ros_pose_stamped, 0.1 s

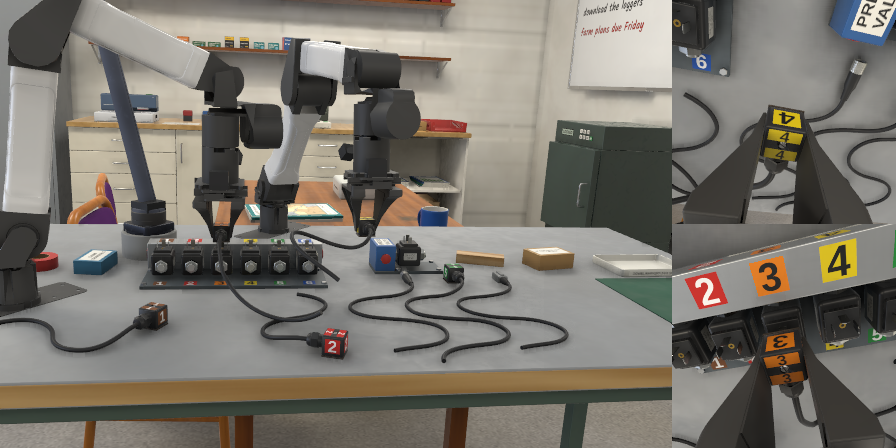R 203 -20 82, 0 0 -100, 76 65 0, 27. L 410 99 105, 6 -3 -100, 75 66 2, 27. Camera 904 -769 331, -52 82 -22, 84 54 4
right_pose: {position: {x: 0.2029, y: -0.0205, z: 0.0817}, orientation: {x: -0.421, y: -0.907, z: 0.002, w: 0.000}}
right_gripper: {position: 0.0273}
left_pose: {position: {x: 0.4099, y: 0.0986, z: 0.1054}, orientation: {x: 0.415, y: 0.909, z: -0.003, w: 0.035}}
left_gripper: {position: 0.0273}

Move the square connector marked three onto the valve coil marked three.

right_pose: {position: {x: 0.2033, y: -0.0201, z: 0.0798}, orientation: {x: -0.421, y: -0.907, z: 0.002, w: 0.000}}
right_gripper: {position: 0.0173}
left_pose: {position: {x: 0.4099, y: 0.0987, z: 0.1054}, orientation: {x: 0.415, y: 0.909, z: -0.003, w: 0.035}}
left_gripper: {position: 0.0173}
